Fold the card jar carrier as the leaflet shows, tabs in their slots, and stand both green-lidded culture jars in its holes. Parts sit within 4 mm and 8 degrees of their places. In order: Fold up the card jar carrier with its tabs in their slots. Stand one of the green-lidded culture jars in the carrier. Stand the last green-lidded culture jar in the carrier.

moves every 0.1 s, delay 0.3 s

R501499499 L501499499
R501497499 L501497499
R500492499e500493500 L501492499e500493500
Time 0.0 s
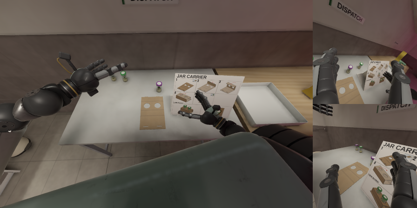C556 R548618328431507572571486569126t500425645i523574647m500574647r477574647e575626208 L461568339561507579574459446126t500576645i523426647m500426647r477426647e374601234 E484556

R500485499e499484500 L500485499e500485499
R500478499e500479500 L500478499e500479500
R501474499e501479501 L501473498e499476503
R501475499e501479501 L501474499e499476503
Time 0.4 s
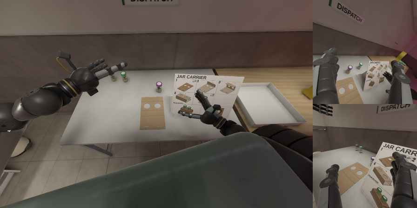C556 R548618328431507572571486569126t500425645i523574647m500574647r477574647e575627208 L461567339561507579574459446126t500576645i523426647m500426647r477426647e373602234 E484556

R501476499e501479500 L501476499e499477502
R501478499e501479500 L500478499e500479500
R501480499e500480500 L500480499e500480499
R500481499e499480500 L501481499e501481499
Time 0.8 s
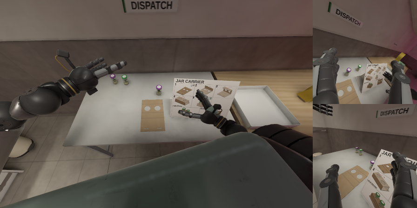C556 R548617328431507572571486569126t500425645i523574647m500574647r477574647e575628208 L461566339561507579574459446126t500576645i523426647m500426647r477426647e373601235 E484556

R500479499e499480500 L501479499e500480500
R501479499e500479500 L501479499e500480500
R501480499e500480500 L501480499e500480500
R501483499e499480500 L501482498e501482498
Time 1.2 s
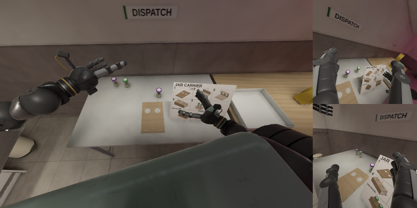C556 R548617328431507572571486569126t500425645i523574647m500574647r477574647e575626208 L461566339561507579574459446126t500576645i523426647m500426647r477426647e373600235 E484556

R500488499e498483500 L500487498e502486496
R500495499e498491500 Le502494497
L501499499
hold
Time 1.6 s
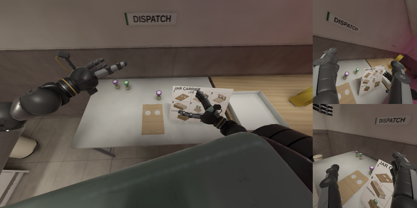C556 R548617328431507572571486569126t500425645i523574647m500574647r477574647e575626208 L461566339561507579574459446126t500576645i523426647m500426647r477426647e373600235 E484556

hold
hold
B499500502
B497503512
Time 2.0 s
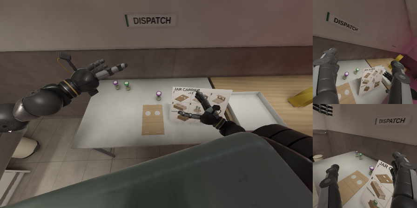C556 R548618328431507572571486569126t500425645i523574647m500574647r477574647e575626208 L461568339561507579574459446126t500576645i523426647m500426647r477426647e374601234 E484556

B493506528
B488509544
B484512556
B481514565
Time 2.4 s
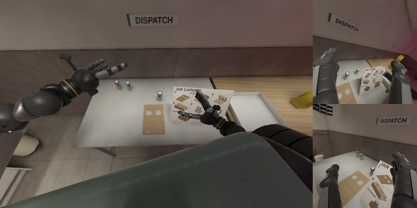C556 R548619328431507572571486569126t500425645i523574647m500574647r477574647e574626207 L461568339561507579574459446126t500576645i523426647m500426647r477426647e373601235 E484556

B481514567
B482513564
B484511556
B487509545
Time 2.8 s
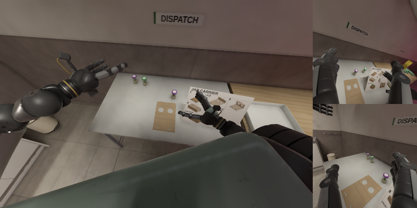C556 R549618328431507572571486569126t500425645i523574647m500574647r477574647e575626207 L462567338561507579574459446126t500576645i523426647m500426647r477426647e375601238 E484556

L503499501 B492506528
hold
R502500501
hold
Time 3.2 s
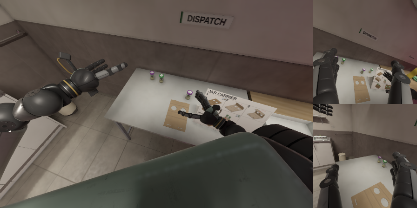C556 R548618329431507572571486569126t500425645i523574647m500574647r477574647e575627209 L462568339561507579574459446126t500576645i523426647m500426647r477426647e374601235 E484556

hold
hold
hold
R500506505499501495500t500502500i500498500m500498500r500498500 L506510500497499503500
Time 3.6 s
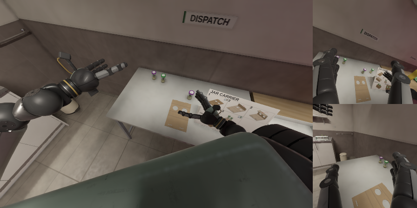C556 R548618328431507572571486569126t500425645i523574647m500574647r477574647e575626208 L461568339561507579574459446126t500576645i523426647m500426647r477426647e374601234 E484556

R499514514498501489500t500504502i500498501m500498501r500498501 L513523503492498505500
R499520523496502485500t500501500i500499500m500499500r500499500 L520535505489497508500
R500524527495503482500t500503500i500497500m500497500r500497500 L524541504488496510500
R500525528495504481500t500503499i500496499m500496499r500496499 L527543500488497510500
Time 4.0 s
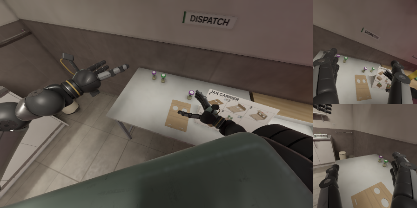C556 R548620331432511573571483569126t500426645i523573647m500573647r477573647e576627210 L463571340560511579575459448126t500576645i523426647m500426647r477426647e374601236 E484556

R499524527495504481500t500504499i500495499m500495499r500495499 L527543496488497510500
R499524527494505481500t500505499i500496499m500496499r500496499 L527543493489497510500
R499524528493506481500i500495500m500495500r500495500 L527543492490498510500
R499524529493508482500t500506500i500495500m500495500r500495500e489512533 L528544491491499510500
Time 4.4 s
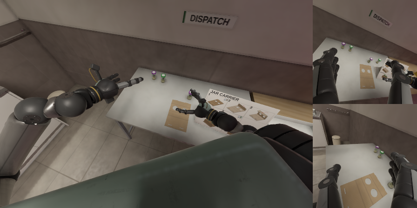C556 R548631342441533574568470567121t500429646i523568647m500568647r477568647e580631219 L473589340554533578583462459126t500576645i523426647m500426647r477426647e378603246 E484556

R500523529493509483500t500508500i500494500m500494500r500494500e481512532 L528543491492499510500
R500523529492509484500t500510500i500495500m500495500r500495500 L528543489492499509500
R501523529492509485500t500508500i500495500m500495500r500495500 L527543489493499509500
R500523529492510486500t500507499i500494500m500494500r500494500 L527544488494499509500
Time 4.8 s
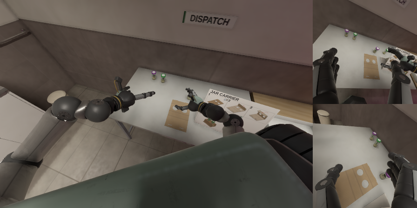C556 R548641353457551574564460565111t500434645i523563646m500563646r477563646e579635232 L483606338546549574588469466126t500576645i523426647m500426647r477426647e387607258 E484556

R500523528491511488500t500506499i500493500m500493500r500493500 L527543487494499509500
R501525528489512490500t500506500 L527543487495499509500e522504515
R504526527488513492500t500506500i500494500m500494500r500494500 L527543488496500509500e513489524
R506527527488513494500t500506500i500494500m500494500r500494500 L525544490496500509500e512480532
